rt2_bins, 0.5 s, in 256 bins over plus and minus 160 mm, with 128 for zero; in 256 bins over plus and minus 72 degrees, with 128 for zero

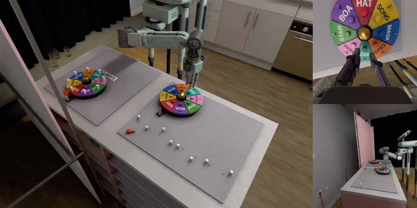R 475 420 124, 0 0 -100, -29 -96 0, 25. Base. Camera 1250 801 855, -54 -43 -72, -61 79 -1

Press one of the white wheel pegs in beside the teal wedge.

0 128 128 128 128 128 128 201 128 134 128
